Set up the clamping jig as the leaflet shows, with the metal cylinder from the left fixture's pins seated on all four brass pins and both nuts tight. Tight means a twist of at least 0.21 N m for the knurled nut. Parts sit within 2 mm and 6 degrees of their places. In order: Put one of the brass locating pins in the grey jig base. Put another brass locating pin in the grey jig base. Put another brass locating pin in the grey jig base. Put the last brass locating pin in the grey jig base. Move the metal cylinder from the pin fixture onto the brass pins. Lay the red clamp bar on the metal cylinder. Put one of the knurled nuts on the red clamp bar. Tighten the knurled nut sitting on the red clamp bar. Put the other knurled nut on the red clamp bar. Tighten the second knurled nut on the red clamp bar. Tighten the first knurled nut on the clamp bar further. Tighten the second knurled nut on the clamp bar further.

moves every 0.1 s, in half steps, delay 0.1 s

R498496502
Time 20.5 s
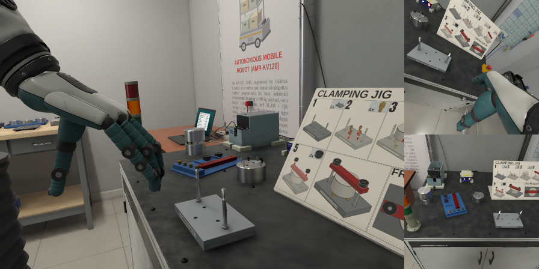C511 R466530327500600500599500514096t515488623i521606624m504606625r487607622l472604602e385440283

hold
Ri501500500r500489501l500498501
R499498504i502500500m501500500r500458494l502476507
Ri502500500m502500500r502437467l506446496
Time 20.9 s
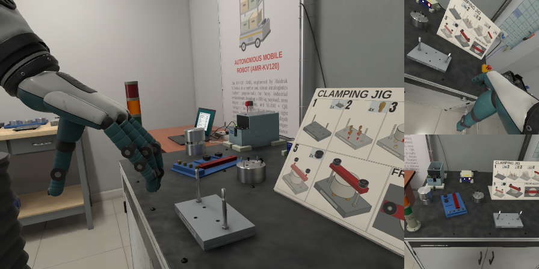C511 R466530327500600500599500514096t515488623i522605624m504606625r487598622l472602604e385440283

Rm502500500r503451448l507440468
Rl505463455
Rl501490466
hold
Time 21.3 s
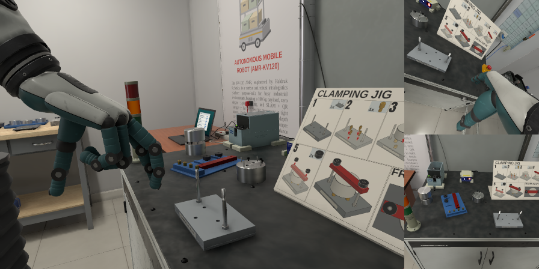C511 R466530327500600500599500514096t515488623i523606624m506606625r490539572l479537569e385440283

Rr500500498l500502495
Rr500501496l501501497 B499502504
Rr500501496 B497506516
R497496504r500500498l500500499 B495512531
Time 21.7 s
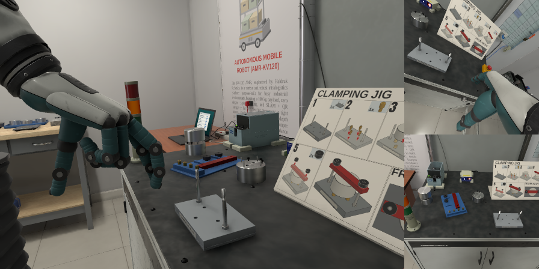C511 R467531328500600500599500515096t515488623i523606624m506606625r490540568l479539560e385440283

Rr500500499 B492518547
B490524559
B488527569
B487529574
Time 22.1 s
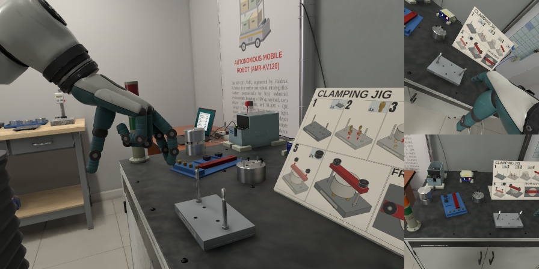C511 R469530354500600500596500529096t515488623i523606624m506606625r490540566l479539560e393439297

B486530576
B486529574
B488526567
B490522558
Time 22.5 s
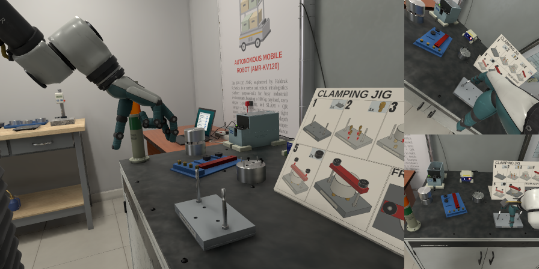C511 R465530394500600500588500548096t515488623i523606624m506606625r490540566l479539560e403440320

B493517544
B495512529
B498505513
hold
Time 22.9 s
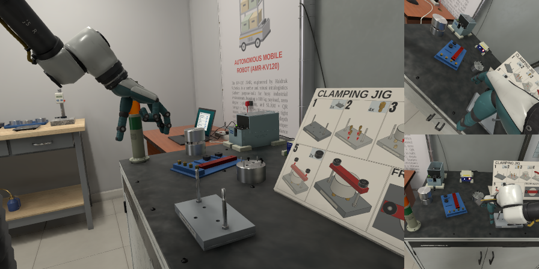C511 R460530414500600500582500558096t515488623i523606624m506606625r490540566l479539560e407440337

hold
hold
hold
hold
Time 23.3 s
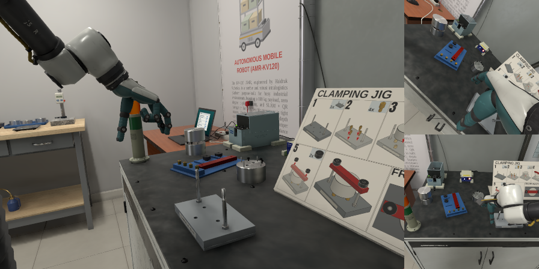C511 R460531413500600500582500558096t515488623i523606624m506606625r490540566l479539560e407440337

R498496502
R502496498
R509492496503500496500
R514486492503500494500
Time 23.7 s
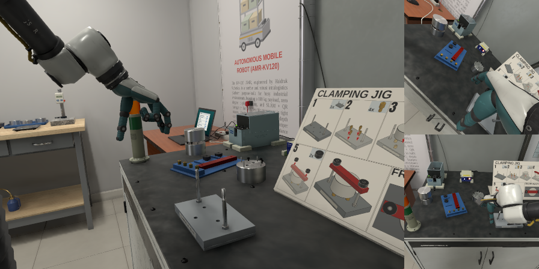C511 R460530413500600500582500558096t515488623i523606624m506606625r490540566l479539560e407440337

R521480488503500493500
R526476482506502491500
R532472480507502487500
R537470474507502485500
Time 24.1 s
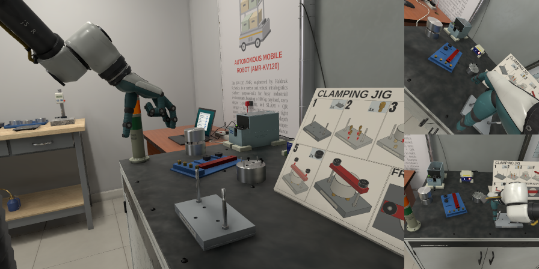C511 R465527411505600503582494557096t515488623i523606624m506606625r490540566l479539560e407444332

R542470471507500485500
R543470465507502485500
R546470462507504483500
R547474458508504481500
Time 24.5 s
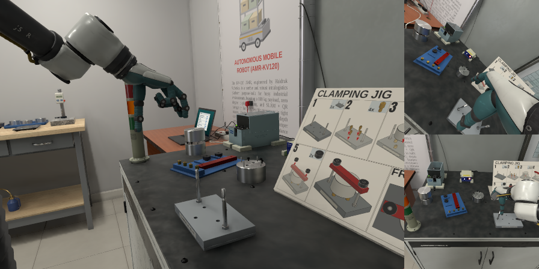C511 R476521403517598508581481555096t515488623i523606624m506606625r490540566l479539560e404456320

R547478456507504483500
R545484454507504483500
R543490455505506485500
R541498457505506485500
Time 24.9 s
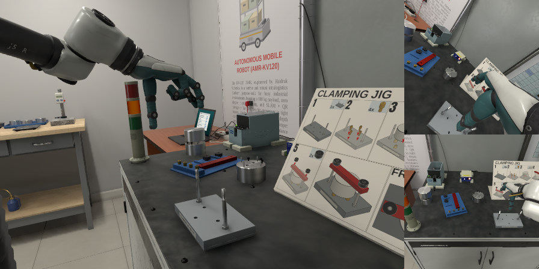C511 R484518395527595512580470552096t515488623i523606624m506606625r490540566l479539560e402469313

R540504461505506487500
R535512468504506489500
R531518473504504491500e495604505
R528524481503504493500e493614517
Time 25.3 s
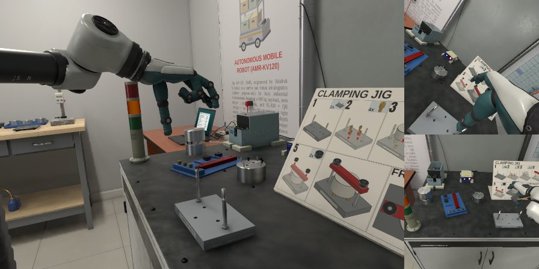C511 R492519387536592513579463548096t515488623i523606624m506606625r490540566l479539560e400489310

R524530490503502494500
R521534498503502496500
R517534507503500496500
R514534513
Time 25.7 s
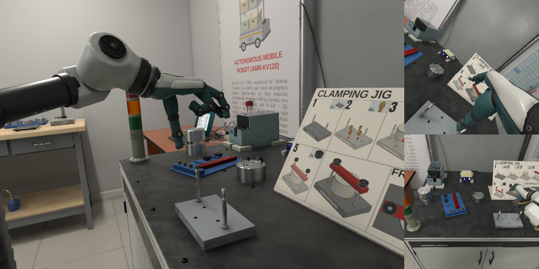C511 R498527385539591516578458546096t515488623i523606624m506606625r490540566l479539560e400514316

R510534520500498498500
R508530524
R505528527500496500500
R503524529502496500500
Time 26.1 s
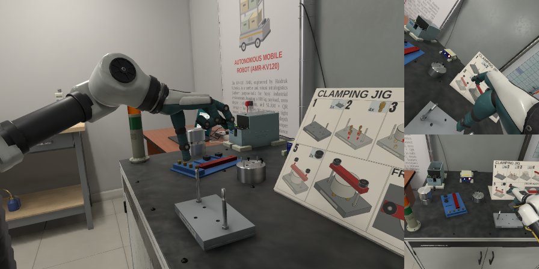C511 R500533389539591517577458547096t515488623i523606624m506606625r490540566l479539560e400528327

R501520529502496500500
R499516526500496500500
R498510522
R497506516500498500500
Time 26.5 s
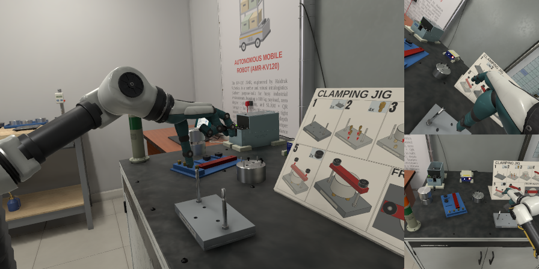C511 R500537394538591518576458549096t515488623i523606624m506606625r490540566l479539560e400533333

R496504511
R497500506
hold
hold
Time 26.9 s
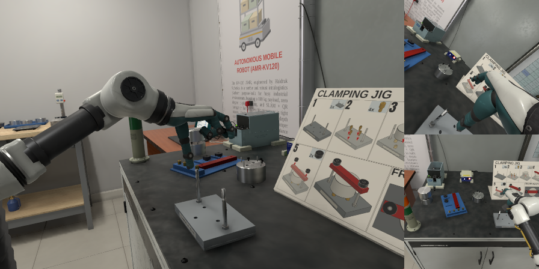C511 R500539396538591519576458549096t515488623i523606624m506606625r490540566l479539560e400535336

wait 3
R495492503
hold
hold
R496496501
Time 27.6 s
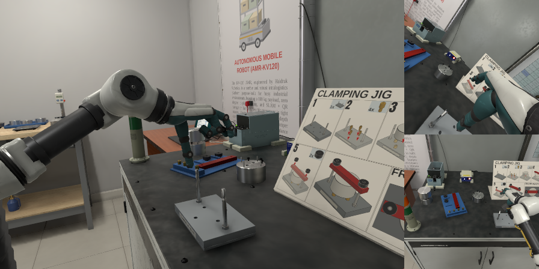C511 R500538396538591519576458549096t515488623i523606624m506606625r490540566l479539560e400535336

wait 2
R495498515498498502500t500501500i500498501
R492502533495494503500t500505501i500495501m500495500
R490508555495492507500
R487512567492490509500t500508501i501495500m500495500
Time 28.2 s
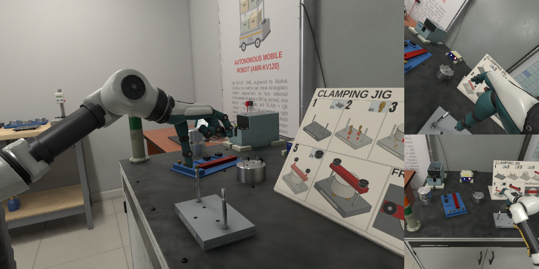C511 R499538398537591518576459551096t515489623i523603625m506605625r490540566l479539560e401537339

R486512573492490509500i501496500m500495500
R485514568491490506500t500505500i500495500m500495500
R486516564493490507500t500504500i500495500m500495500
R487518561493492507500t500505500i500495500m500495500
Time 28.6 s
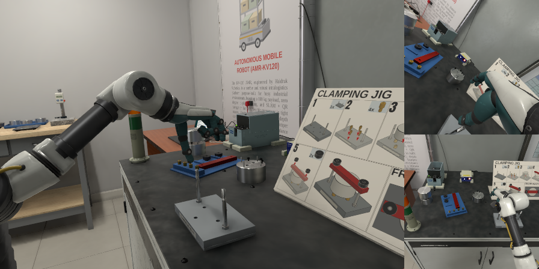C511 R497542412530594516574466558084t515498624i524596625m506598625r490540566l479539560e403543358

R487518559493492507500t500505500i500495500m500495500
R487518561493492507500t500505500i500495500m500490500
R487516559493492507500t500505500i500495500m500495500
R487518561493490507500t500510500i500495500m500491500
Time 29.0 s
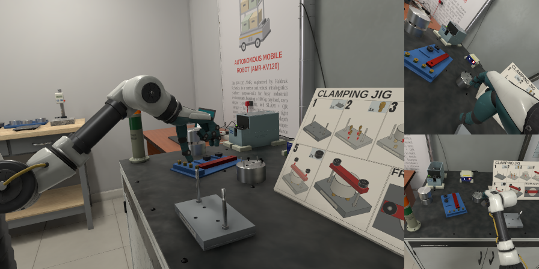C511 R495546423525596513572473564071t515504624i524590625m506590625r490540566l479539560e403545373

R487518561495490507500t500505500i500495500m500495500
R487518559495492507500t500509500i500490500m500490500
R487518559493492507500t500504500i500495500m500495500
R487516559493492505500t500509500i500491500m500495500
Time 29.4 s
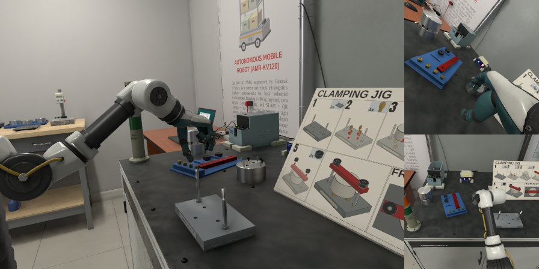C511 R493551436518598510569480570051t515514624i524580625m506579625r490540566l479539560e403543389

R487516561493492505500t500503500i500495500m500495500
R487518561493492507500t500508500i500494500m500495500
R487518561493490507500t500503500i500495500m500495500
R487518559495490507500t500509500i500495500m500495500
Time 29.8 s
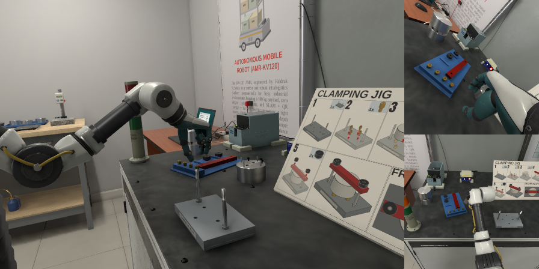C511 R491555447514599506566486574040t515519624i524574625m506574625r490540566l479539560e402541397

R488518555495492505500t500504500i500495500m500495500
R488518551495494505500t500504500i500495500m500495500
R489520539495494503500t500504500i500495500m500495500
R491518527t500505500i500496500m500495500
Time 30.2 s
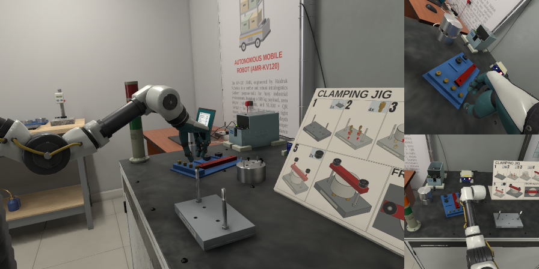C511 R490559458509600503562492578027t515526625i524567626m506568625r490540566l479539560e402536406

R495510513498498502500t500504499i500498499m500498499
Rt501512496i499493498m500494497r500500498l500500498
R498496500500500500500t500504499i500498499m500498499r500500499l500500499
Rt500508498i499496499m500496499r500500498l500500498
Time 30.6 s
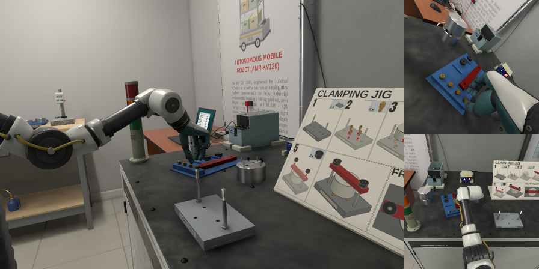C511 R489562461507600501560495579014t516533623i523562624m506562624r490540566l479539559e402534409

R496496499t501512496i499494498m500494498r500500497l501500497
Rt501510497i499495499
R498500500t499490503i501505502m500505502r500500502l500500502
R502506498
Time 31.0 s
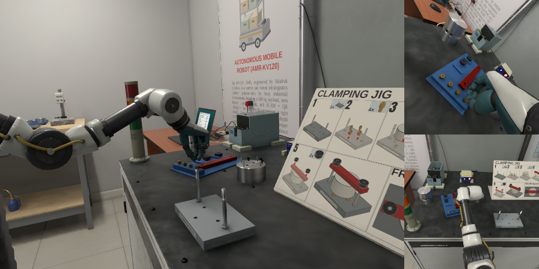C511 R489562461507600501561494579000t516545620i522556623m506556622r490540562l479539556e402535409

R504512499500500498500r500500502
R502518498r500500501
R498520500i500501500
R498518500
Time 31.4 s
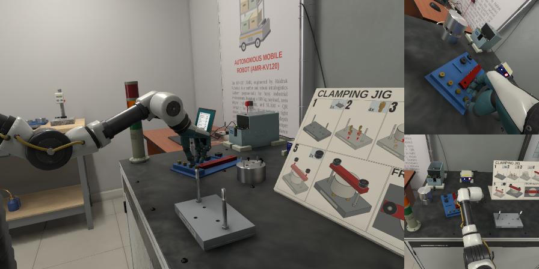C511 R490565461508600502560494579016t515532624i524562625m506563625r490540565l478539559e402535408

R498510500
hold
hold
hold
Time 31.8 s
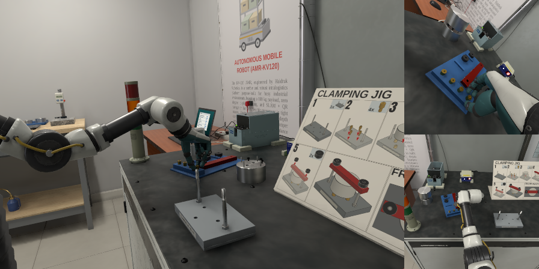C511 R490568461508600502560494579017t515531624i524563625m506563625r490540566l478539559e402536408

Rt500504500i500496500m500496500
hold
Rt500504500i500495500m500496500
Rt500504500i500495500m500496500
Rt500504500i500495500m500496500
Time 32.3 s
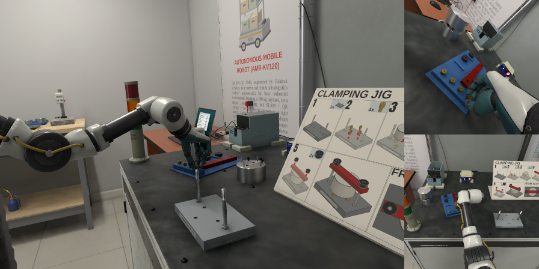C511 R490568460508600502560494579009t515535624i524559625m506559625r490540566l478539559e402536408

Rt500499500i500500499m500496500
Rt500502499i500498499m501500500
Rt501508498i499496499m500498499r500500499
Rt501514496i499493499m500496498r500500497l501500497
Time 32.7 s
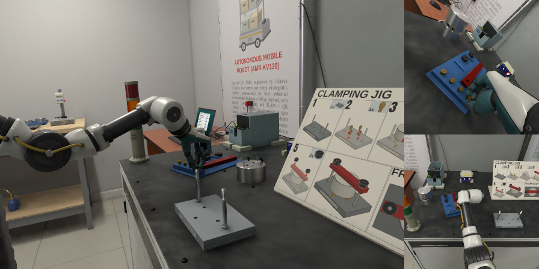C511 R490568460508600502560494579007t515535624i524557625m506556625r490540566l478539559e402536408

Rt501512496
Rt501512496i498492497m500495497r500500497
Rr500500497l501500498
Rr500500497l501501498
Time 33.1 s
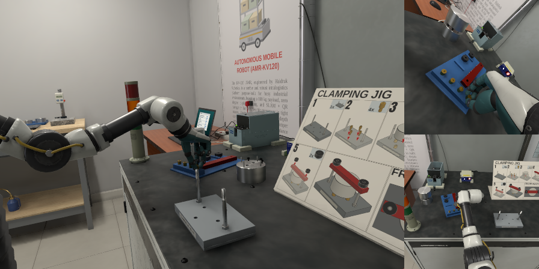C511 R490568460508600502560494579004t515537624i524556626m506556625r490540562l479539556e402536408

Rt502512496r500500497l500500498
Rr500500497l500500498
Rt502513496i498492497m499495498l500500498
R496486501r499501498l500501498
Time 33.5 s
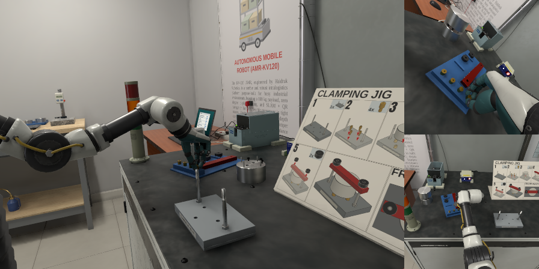C511 R490568460508600502560494579004t515537624i524556626m507556624r491540559l479540554e402536408

R496476497
R500460490500498500500t502514496i498491497r500501499l500501499
R503454474500496500500t503514495r500502499l500501499
R508450449500492500500
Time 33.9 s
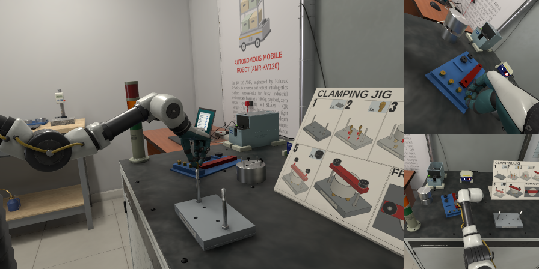C511 R490565460508600502560494580003t515537624i524556626m506555625r490540557l479541552e402535408

R510460427500488500500i498490496m500494497
R514464405500484500500t502514495r500501499
R516466395500480500500
R517468389500480500500
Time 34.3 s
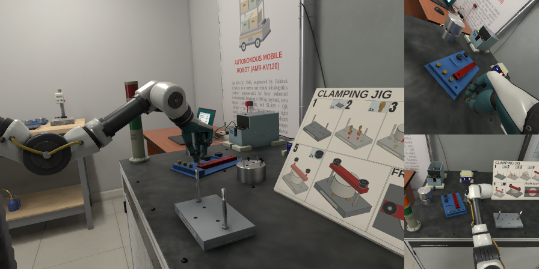C511 R492557447508600502554493584002t515538624i525556626m506555625r490542556l478541551e407536398

R516470391500480502500
R514470391500480502500
R514470391500480500500
R517474389500482500500
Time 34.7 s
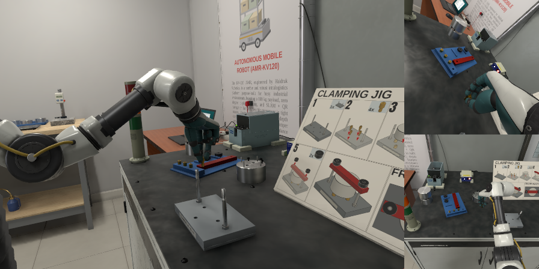C511 R495551425508600503542494591002t515538624i525555626m506555624r490543556l478541551e413534379

R516478391500482500500
R516488391500482502500
R515502397500482500500
R515522399500482500500
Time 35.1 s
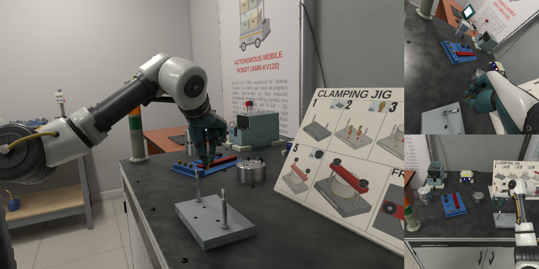C511 R498548403507600504530494595002t515538624i525555626m506555624r490543556l478541551e417527362

R514538403500482500500
R513548411500484500500
R511550421500486500500
R505544440500490500500
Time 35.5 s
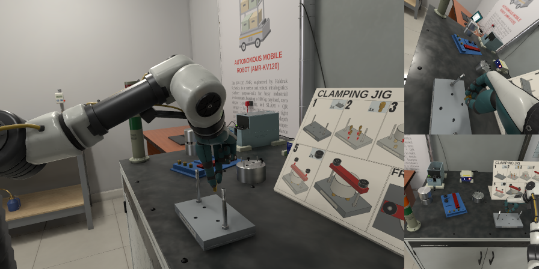C511 R502555384507600505518494598002t515538624i525555626m506555624r490543556l478541551e419521354

R502534458500492500500
R500518480
hold
R496496501498500500500
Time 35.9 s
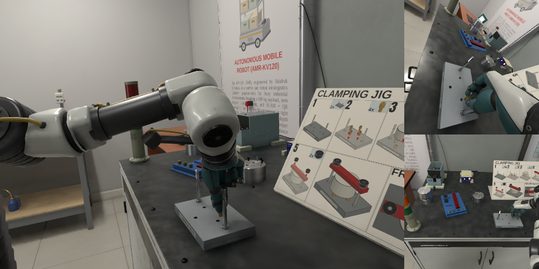C511 R503563375506600506513493599002t515538624i525555626m506555624r490543556l478541551e421516355

R494494501
hold
hold
hold
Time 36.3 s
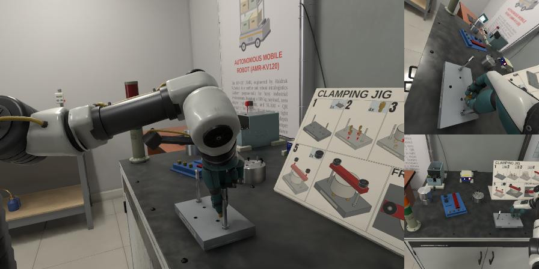C511 R503563375506600506513494599002t515538624i525555626m506555624r490543556l478541551e421516355

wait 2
R494494501
hold
R492496499
hold
